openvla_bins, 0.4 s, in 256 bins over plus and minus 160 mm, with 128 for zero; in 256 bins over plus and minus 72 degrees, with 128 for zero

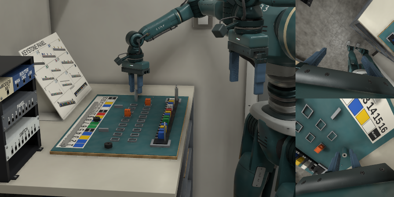R -48 -36 1970, 2 96 29, -79 -16 59, 29. L 233 -38 1146, 2 96 30, -30 -28 91, 110. Base. Camera 1487, -2 -96 -30

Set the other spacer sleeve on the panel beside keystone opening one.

128 130 129 128 128 128 67 128 128 128 128 128 128 255 128 128 128
